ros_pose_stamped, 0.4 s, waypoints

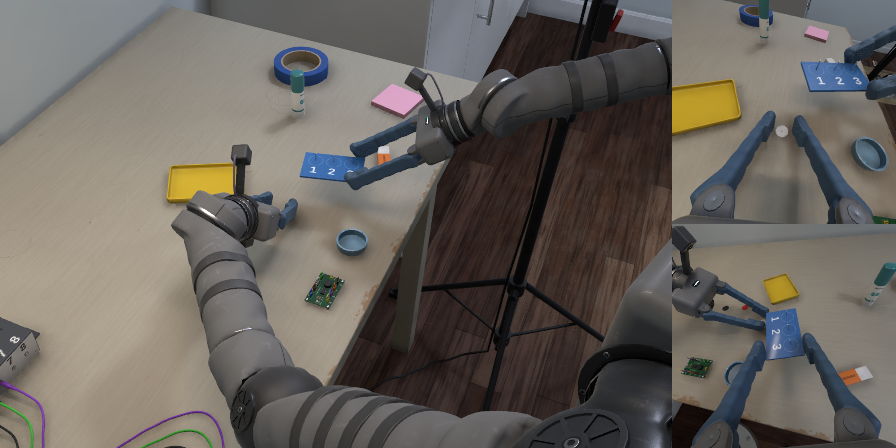R 631 -225 83, 67 46 -57, 58 -82 1, 58. L 702 -107 24, 30 -77 -56, -93 -37 0, 28. Camera 34 497 865, 48 -53 -70, -73 -68 2
right_pose: {position: {x: 0.6312, y: -0.2253, z: 0.0826}, orientation: {x: -0.845, y: -0.271, z: -0.442, w: 0.134}}
right_gripper: {position: 0.0584}
left_pose: {position: {x: 0.7020, y: -0.1071, z: 0.0237}, orientation: {x: 0.731, y: -0.498, z: 0.387, w: 0.262}}
left_gripper: {position: 0.0279}

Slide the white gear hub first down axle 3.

right_pose: {position: {x: 0.6311, y: -0.2248, z: 0.0827}, orientation: {x: -0.844, y: -0.271, z: -0.442, w: 0.134}}
right_gripper: {position: 0.0506}
left_pose: {position: {x: 0.7027, y: -0.1094, z: 0.0173}, orientation: {x: 0.732, y: -0.496, z: 0.388, w: 0.260}}
